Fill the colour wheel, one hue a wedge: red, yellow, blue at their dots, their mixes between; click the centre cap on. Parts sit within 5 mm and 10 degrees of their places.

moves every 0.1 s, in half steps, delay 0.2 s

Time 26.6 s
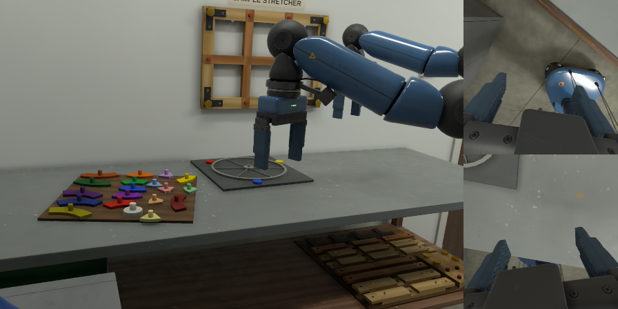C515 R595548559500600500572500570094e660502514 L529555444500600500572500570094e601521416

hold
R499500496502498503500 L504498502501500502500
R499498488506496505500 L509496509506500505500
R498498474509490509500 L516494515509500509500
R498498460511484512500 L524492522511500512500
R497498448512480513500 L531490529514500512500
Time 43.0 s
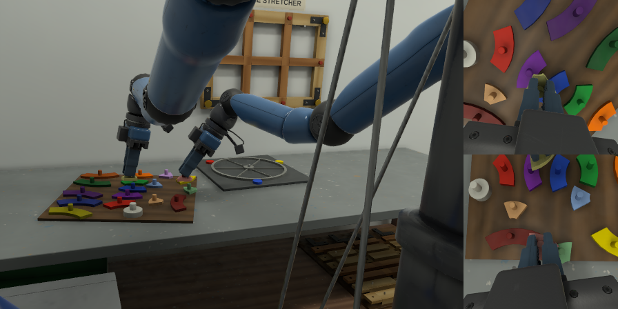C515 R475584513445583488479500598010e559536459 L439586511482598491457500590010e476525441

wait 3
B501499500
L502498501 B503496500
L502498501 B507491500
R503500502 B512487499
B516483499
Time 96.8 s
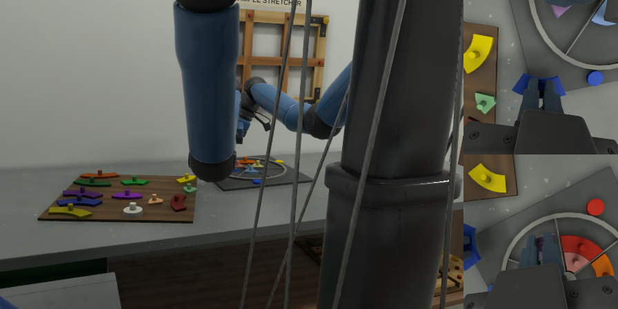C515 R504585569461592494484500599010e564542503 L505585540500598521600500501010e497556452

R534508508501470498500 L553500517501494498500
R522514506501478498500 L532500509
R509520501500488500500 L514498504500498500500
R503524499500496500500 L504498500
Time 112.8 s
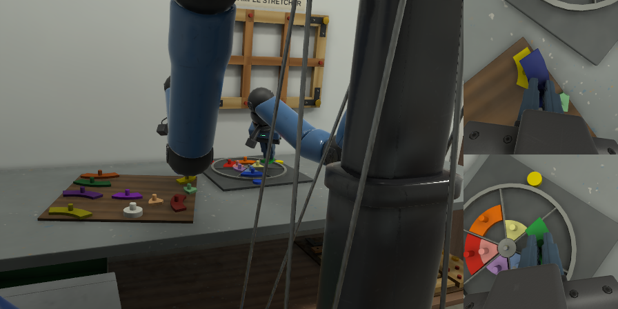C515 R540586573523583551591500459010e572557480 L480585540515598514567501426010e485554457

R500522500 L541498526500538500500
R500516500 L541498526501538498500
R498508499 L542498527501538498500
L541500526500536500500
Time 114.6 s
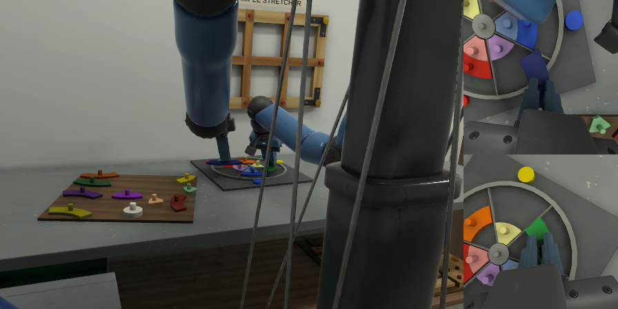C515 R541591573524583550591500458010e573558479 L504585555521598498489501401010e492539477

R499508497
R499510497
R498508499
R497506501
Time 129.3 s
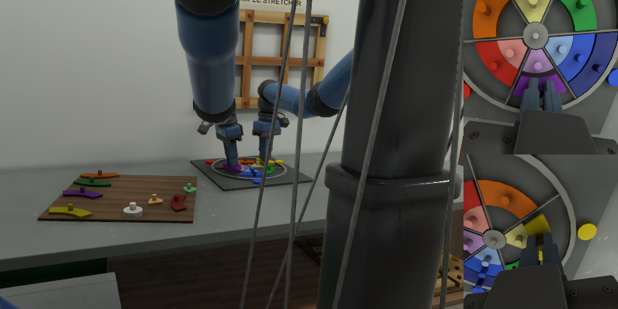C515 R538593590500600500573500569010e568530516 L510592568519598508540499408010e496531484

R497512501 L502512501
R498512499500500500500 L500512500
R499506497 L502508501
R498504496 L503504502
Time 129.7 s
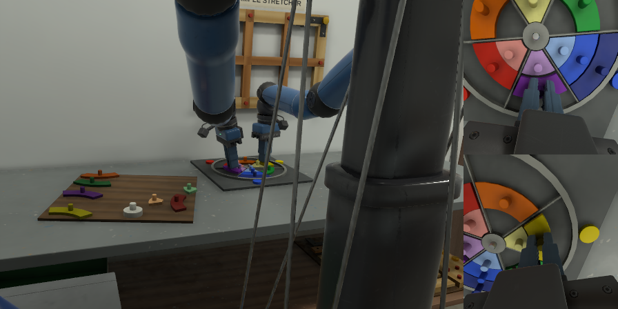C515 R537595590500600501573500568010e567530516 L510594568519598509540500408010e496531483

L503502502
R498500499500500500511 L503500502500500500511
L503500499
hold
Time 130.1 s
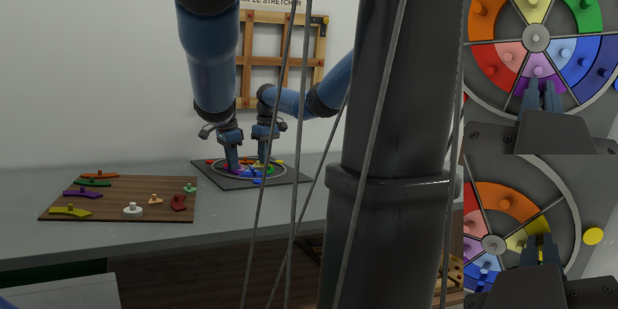C515 R537596590500600500573500568010e567530516 L510596569519598509540500408010e496531484

hold
hold
hold
L500496500
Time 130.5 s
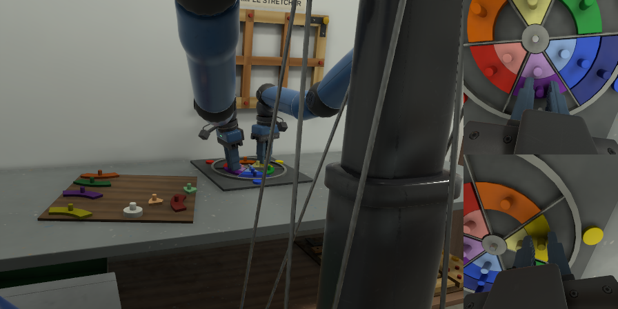C515 R536596590500600500573500568021e567530516 L511596569520598509540500408021e496531484

R500486500 L500486500
R500472500 L500474500
R501462498 L498464499
R500460496 L497460498
R492466491502494501500 L490466494500502500500
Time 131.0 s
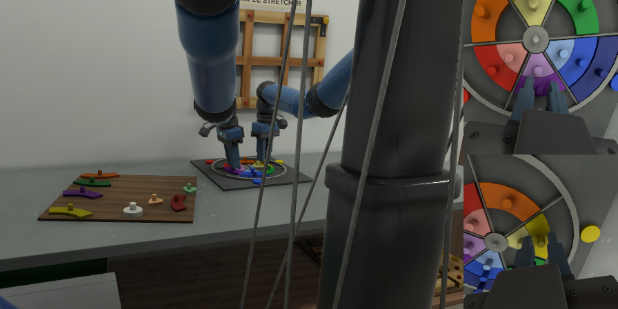C515 R536592590500600500573500568021e567531516 L511592569519598509540500408021e496531484

R480476479502486504507 L476476489500504500507
R465488461504480505500 L454488480500506500500
R452496447506476506500 L433496473500508500500
R443498435506476506500 L420500467500508500500
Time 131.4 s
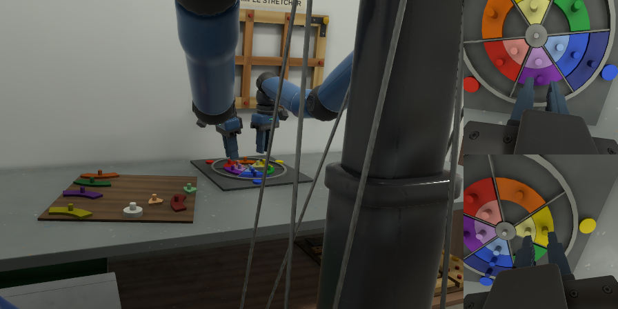C515 R535586588498600502569500572021e567533514 L508586568519598509538500408021e495532483

R436498426505476507500 L413500463500508500500
R435500425503474506500 L411500462500508500500
R436500426503474506500 L411500462499506502500
R435500428502476508500 L411500462497506501500
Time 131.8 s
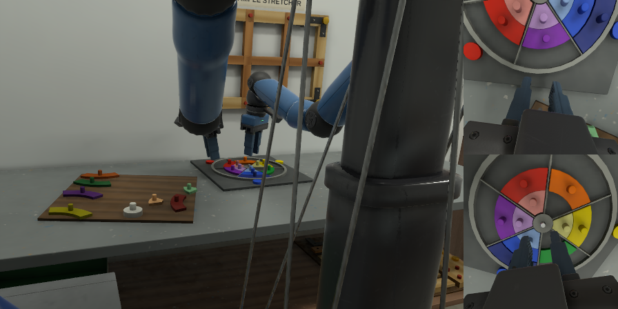C515 R521585572492600506553499585028e564544500 L489585560520598508532501405028e485539476

R436500426502474508500 L412500465500508500500
R436500426502474508500 L413500463500508500500
R435500425502476508500 L411500462500508500500
R435498425502476508500 L410500464500508500500
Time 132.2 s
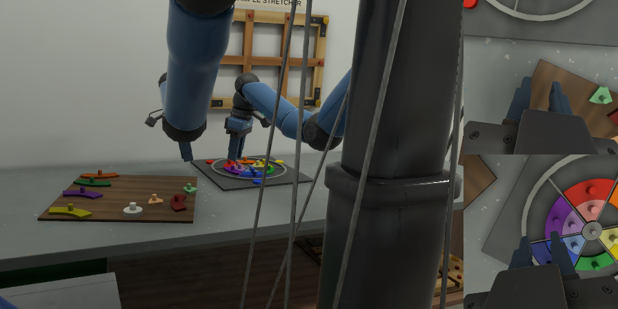C515 R507585556486599506536500593028e562549491 L469585552520598506527501404028e476542471

R435500425501474510500 L411500462499506502500
R435500425501474510500 L411498462499506502500
R437500424501474510500 L412498465500508500500
R437498424499476509500 L412500465500508500500
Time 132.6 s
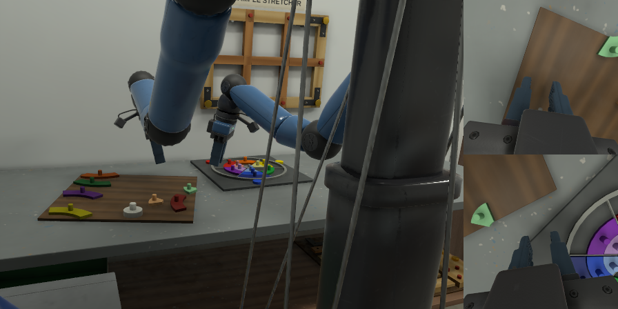C515 R494585542479598505520500598028e560551485 L452585545521598505522500403028e470542469

R435498425499476509500 L411500462500508500500
R435498425499474509500 L411498462499508502500
R436498423499474509500 L413498463499506502500
R436498423499476509500 L418500466500506500500
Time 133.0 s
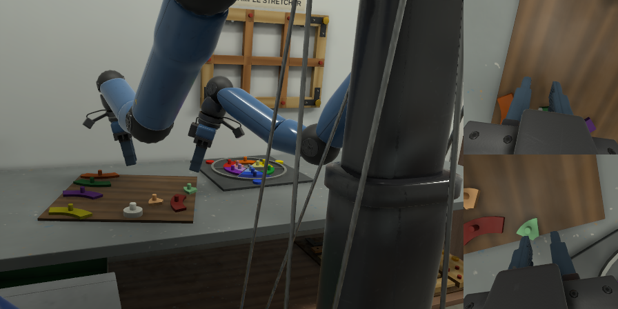C515 R480585525472596500501500600028e557552478 L432585537521598504516500401028e461540467

R437498424499474509500 L427500470500508500500
R442498429497474510500 L446498478
R448498438497476510500 L466498487499504502500
R464500454498480508500 L485500494
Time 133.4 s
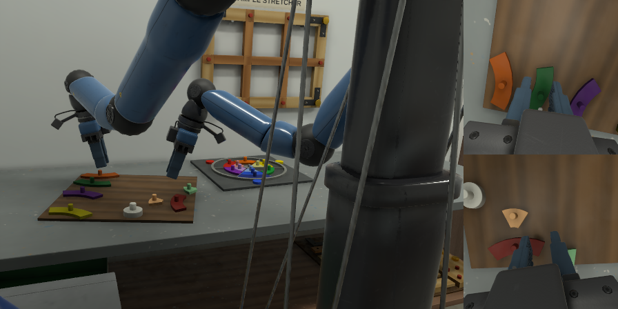C515 R464585506466594493479499598028e551551473 L413585529522598502510500401028e450535465

R478498471497484505500
R490498485498490503500
L502498501
hold
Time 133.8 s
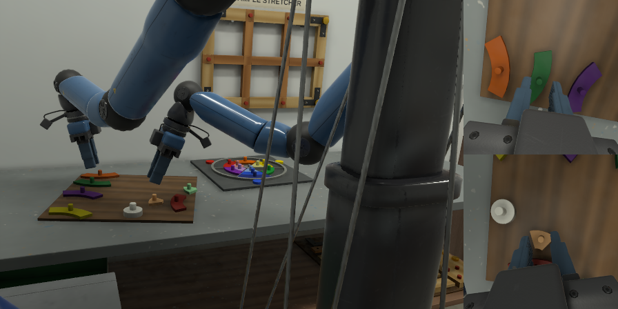C515 R457585497463592486465500594028e548550472 L410585527521598502509500400028e449534465

hold
R500514500 L500514500
R500528500501502498500 L502528501
R502538501 L502538501
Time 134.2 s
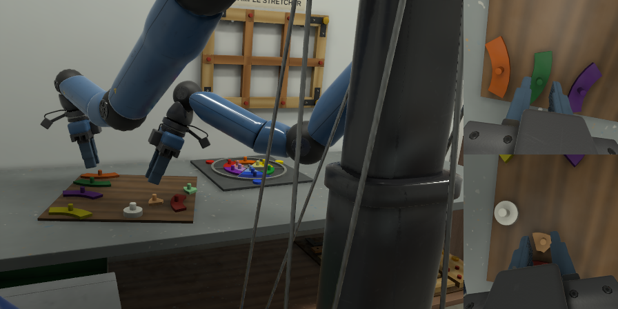C515 R457585497463592486465500594028e548550472 L410586528521598502509500400028e449534465

R502540501 L502540501
R502536501 L500534500
R500526500 L500524500502500501500
R500512500 L500512500
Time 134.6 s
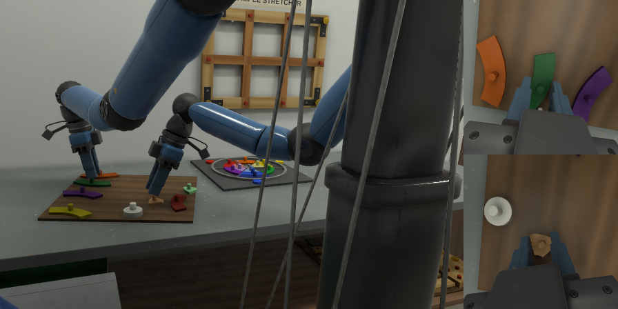C515 R457594497464592487465500594028e550551471 L410595528521598501509500400028e449534465

R501504498
hold
R500498500500500500472 L501498498500500500472
R500498500
L500500500
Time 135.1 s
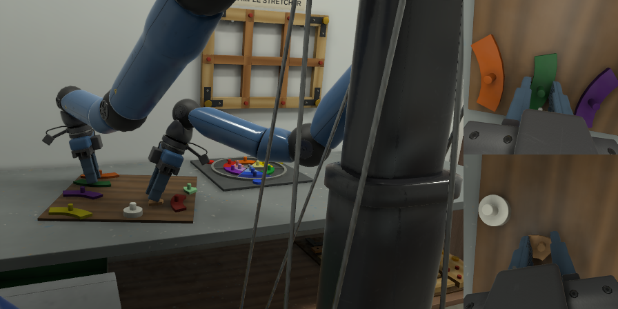C515 R457596497464592487465500594028e550551471 L410596528521598502509500400028e449534465

hold
hold
hold
hold
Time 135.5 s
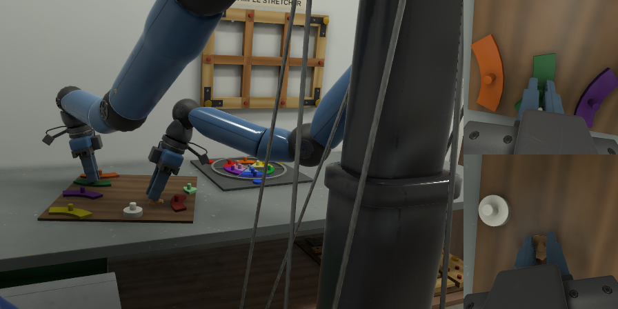C515 R457596497464592487465500594011e550551471 L410597528521598502509500400010e449534465

hold
R500498500 L500496500
R500486500 L500484500
R500470500 L500470500
R501460498 L501462498
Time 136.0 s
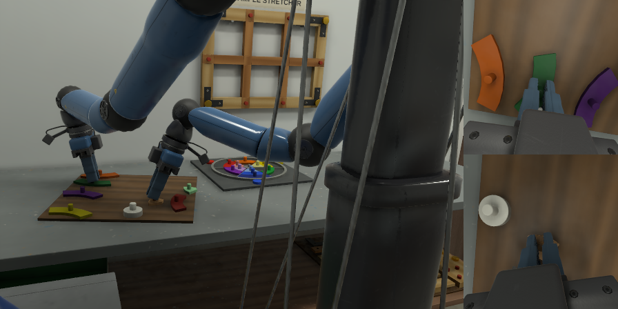C515 R457596497464592487465500594010e550551471 L410596528521598502509500400010e449534465

R502456501 L503458499500498500500
R507464511500508500500 L512464503500492500500
R515474525500516500500 L527474506500484500500
R531486543500524500500 L547486511498478499500
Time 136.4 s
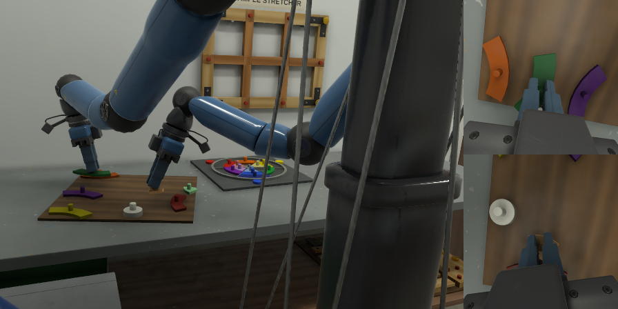C515 R457586498463592488468500595010e549550472 L411587528520598503512501401010e450535465

R541496561500530500500 L567494516498472499500
R550500573500532500500 L581498519500470500500
R553500579500532500500 L589500522501470498500
R556500583500530500500 L589500522501470498500
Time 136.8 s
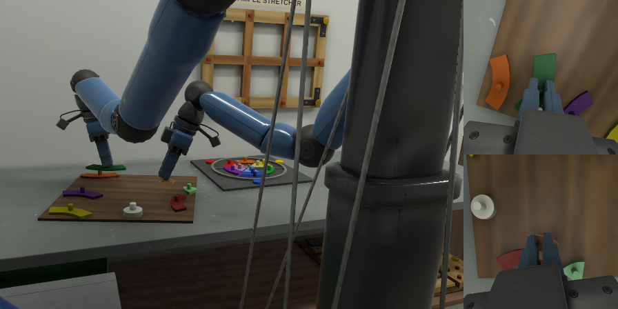C515 R466585511461592495488500599010e554553474 L424585531519598507531500405010e458542463

R556500583500530500500 L589500522500470500500
R557498581500532500500 L589500522500470500500
R557500581500532500500 L589500522500470500500
R557500581501532498500 L589500522501470498500
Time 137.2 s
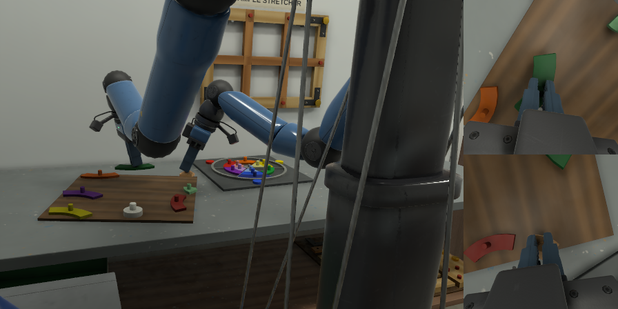C515 R478585529461592504512500599010e560554478 L444585536517598511552501415010e469548460

R557500581501532498500 L589500522501470498500
R556500583500530500500 L588500519498470499500
R557500581500530500500 L588498519500470500500
R557498581503532499500 L589500522500470500500
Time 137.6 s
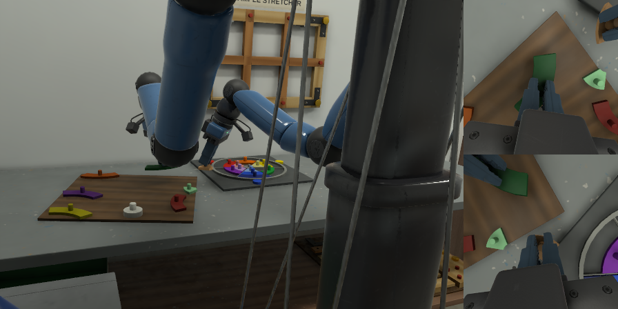C515 R490585547463592513535501594010e564553483 L464585541514598515570500429010e478551459

R557498581503532499500 L589500522500470500500
R557500581500532500500 L587498521501470498500
R557498581500532500500 L588498519501470498500
R557498581500530500500 L588500519500470500500
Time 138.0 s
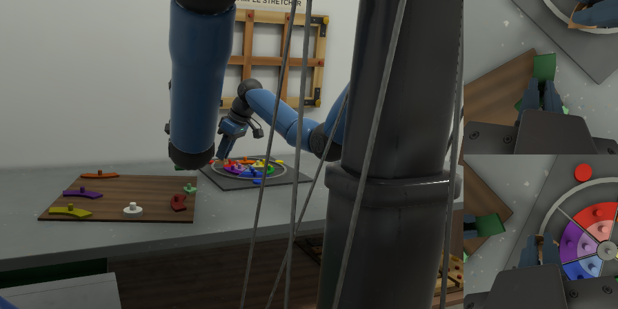C515 R503585565468592522556500583010e566551489 L483585545511598518585501447010e487552459

R558500580500530500500 L587500521500470500500
R555500573501532498500 L581498519501470498500
R548500565501532498500 L572498516501472498500
R535506548502526501500 L551498511500476500500
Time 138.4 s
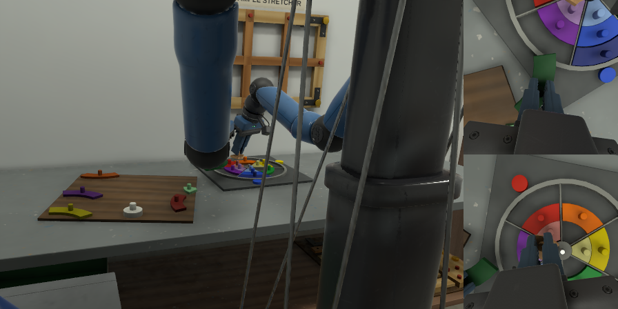C515 R514585581473592527572501569010e568548496 L500585549507598520594501465010e493552461

R521514531502520501500 L533500507500482500500
R509522512 L516500505500490500500
R502522504 L504498500
R500520500
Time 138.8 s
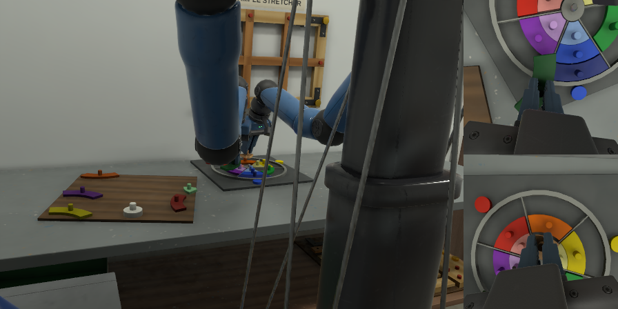C515 R521587590478592532583500555010e569546501 L510585552504598521598501481010e499550463

R501516498
R501510498
hold
hold
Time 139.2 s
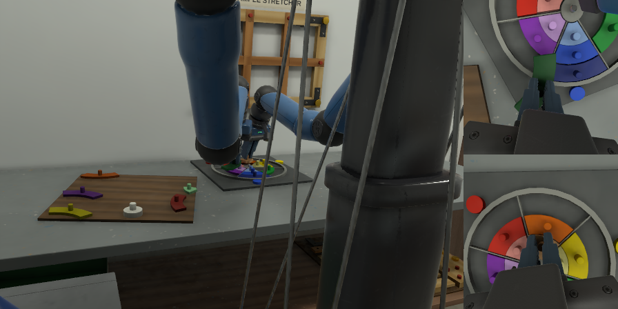C515 R521592590478592533583500555010e569546500 L510585552503598521598501481010e499550463

hold
R498504499
R498510499500498500500
R500514500
R500512500
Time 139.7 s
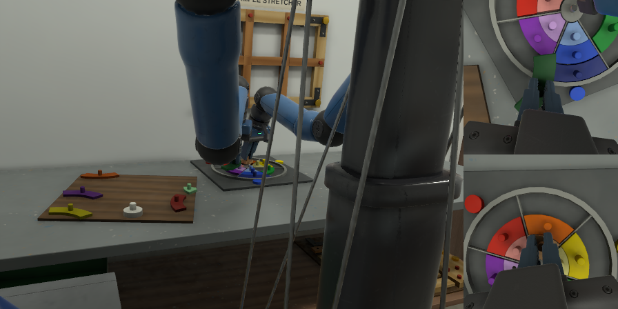C515 R521593590478592532583500556010e569546500 L510585552503598521598501481010e499550463

R500508500
R500504500500500500511
hold
hold
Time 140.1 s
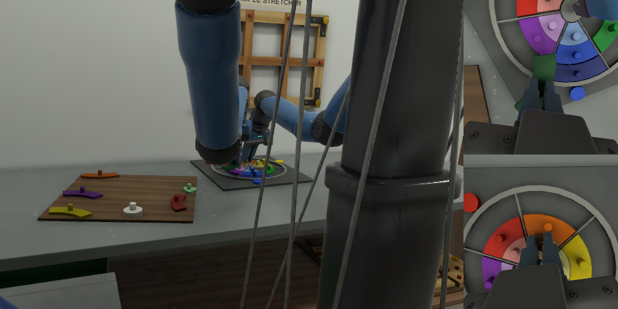C515 R521595591478592532583500556010e569546500 L510585552503598521598501481010e499550463

hold
hold
hold
hold
R501486498
